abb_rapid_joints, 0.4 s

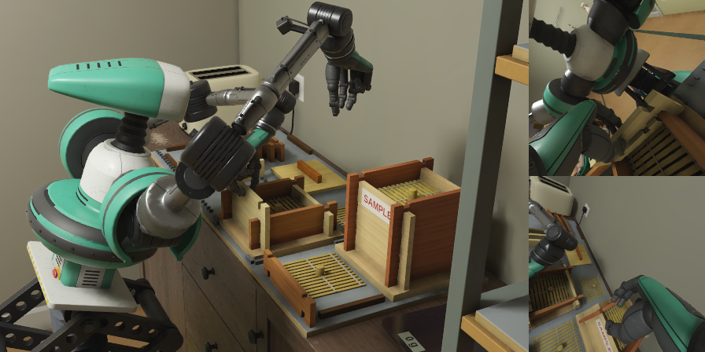R joints 10 133 44 83 140 -82 -8, 497 -248 379, -1 0 -100, 82 57 0, 31, tips 15 24 124, 24 70 125, 6 69 125, -10 40 66, -21 39 59. L joints 119 19 -78 96 141 -94 -104, 371 -60 140, -1 -33 -94, 100 -4 1, 12, tips 15 -33 124, 23 -61 126, 6 -60 126, -10 -40 66, -22 -39 59. Torso joints 98. Base. Camera -234 -1419 842, 39 82 -41, 90 -43 0
T_ROB_R: MoveAbsJ [10.5,132.8,44.4,82.6,140.4,-82.0,-8.1], vmax, fine, tool0;
T_ROB_R: g_MoveTo 30.8;
T_ROB_R: Set_thumb [15.0,23.8,124.3];
T_ROB_R: Set_index [23.6,70.0,125.5];
T_ROB_R: Set_middle [5.9,69.3,125.3];
T_ROB_R: Set_ring [-10.1,39.9,66.0];
T_ROB_R: Set_little [-21.0,39.0,59.3];
T_ROB_L: MoveAbsJ [119.1,19.3,-78.0,95.8,140.8,-94.2,-103.6], vmax, fine, tool0;
T_ROB_L: g_MoveTo 12.5;
T_ROB_L: Set_thumb [15.2,-32.8,124.3];
T_ROB_L: Set_index [23.4,-60.5,126.1];
T_ROB_L: Set_middle [6.0,-59.9,125.7];
T_ROB_L: Set_ring [-9.8,-40.2,65.8];
T_ROB_L: Set_little [-21.7,-38.9,59.2];
Set_torso [98.3];
Set_base [0.0,0.0,0.0];

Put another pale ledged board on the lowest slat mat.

T_ROB_R: MoveAbsJ [10.5,132.9,44.4,82.7,140.4,-82.0,-8.1], vmax, fine, tool0;
T_ROB_R: g_MoveTo 31.2;
T_ROB_R: Set_thumb [15.1,23.7,124.3];
T_ROB_R: Set_index [23.6,70.1,125.5];
T_ROB_R: Set_middle [5.9,69.4,125.4];
T_ROB_R: Set_ring [-10.3,40.1,65.5];
T_ROB_R: Set_little [-20.6,39.0,59.2];
T_ROB_L: MoveAbsJ [121.9,20.4,-77.1,95.2,143.4,-94.8,-101.6], vmax, fine, tool0;
T_ROB_L: g_MoveTo 32.9;
T_ROB_L: Set_thumb [15.2,-23.2,124.3];
T_ROB_L: Set_index [23.4,-70.8,125.1];
T_ROB_L: Set_middle [6.0,-70.8,125.7];
T_ROB_L: Set_ring [-9.8,-40.4,65.9];
T_ROB_L: Set_little [-20.9,-39.6,59.4];
Set_base [-0.1,0.0,0.0];
